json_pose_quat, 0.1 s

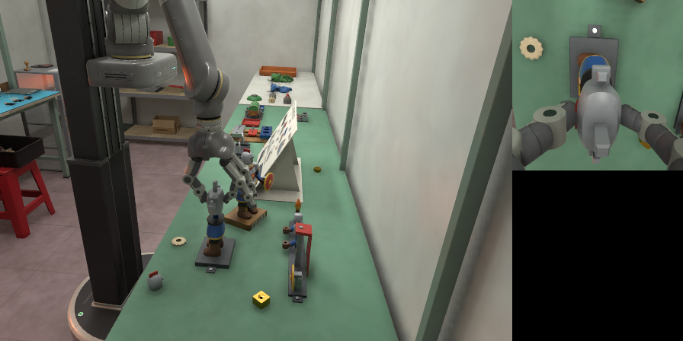R 431 -375 983, 6 0 -100, 100 5 6, 34, tips 0 -29 175, 30 94 176, 0 28 177, -30 98 175. Camera 639 -1185 1425, -12 91 -41, 99 14 3
{"arm": {"position": [0.431, -0.375, 0.983], "rotation": [0.020, 0.689, 0.724, 0.021], "gripper": 0.034, "thumb": [0.000, -0.029, 0.175], "index": [0.030, 0.094, 0.176], "middle": [0.000, 0.028, 0.177], "ring": [-0.030, 0.098, 0.175]}}

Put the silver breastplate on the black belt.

{"arm": {"position": [0.432, -0.375, 0.981], "rotation": [0.020, 0.684, 0.729, 0.021], "gripper": 0.019, "thumb": [0.000, 0.007, 0.158], "middle": [0.000, -0.026, 0.146], "ring": [-0.030, 0.098, 0.176]}}
